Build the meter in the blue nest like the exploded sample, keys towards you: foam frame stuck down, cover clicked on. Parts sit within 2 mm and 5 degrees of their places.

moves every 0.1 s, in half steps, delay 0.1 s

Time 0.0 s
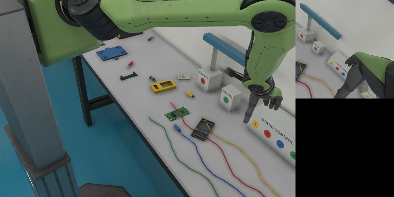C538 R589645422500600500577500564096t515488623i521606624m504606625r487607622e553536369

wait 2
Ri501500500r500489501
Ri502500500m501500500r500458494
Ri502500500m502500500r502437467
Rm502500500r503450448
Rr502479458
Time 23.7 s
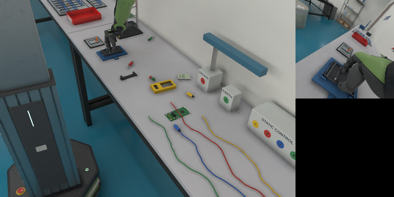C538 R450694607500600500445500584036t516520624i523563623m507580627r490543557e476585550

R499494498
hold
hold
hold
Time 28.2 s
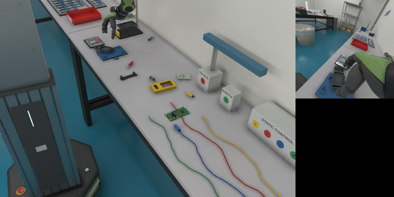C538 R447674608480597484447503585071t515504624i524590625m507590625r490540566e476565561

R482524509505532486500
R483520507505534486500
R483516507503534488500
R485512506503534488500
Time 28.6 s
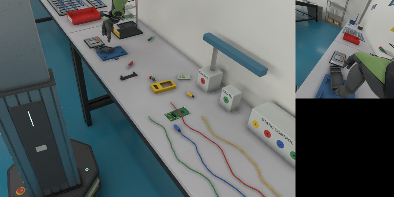C538 R443679611486599491470504595071t515504624i524590625m507590625r490540566e476571554

R485510506503534488500
R485508506503532488500
R485506504503532488500
R486504505503534488500
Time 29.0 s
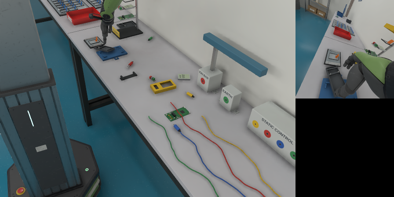C538 R441681612493600496495504600071t515504624i524590625m507590625r490540566e474580547

R488502507502534489500
R488500507500534487500
R488500507499534488500
R487500510497534490500
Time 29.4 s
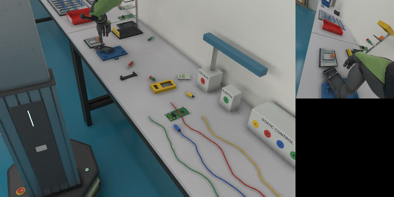C538 R438681613501600498520502598071t515504624i524590625m507590625r490540566e468591541

R488500511496534491500
R488500511493534490500
R490500513491534492500
R488500514491534492500
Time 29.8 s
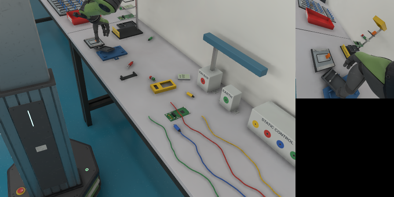C538 R436681615507600493544503590071t515504624i524590625m507590625r490540566e459604540

R490500513490532493500
R494500509492520496500
hold
hold
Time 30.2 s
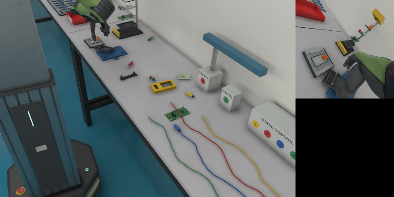C538 R434681617509599486560506580071t515504624i524590625m507590625r490540566e452611542

R502498499
hold
R500516500498500501500
R503548500496500505500
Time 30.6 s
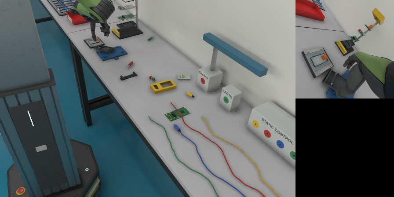C538 R434681617509599486560506580071t515504624i524590625m507590625r490540566e452611542

R504564499495500506500
R504558499496500505500
R503542500498500504500
R500532500498500504500
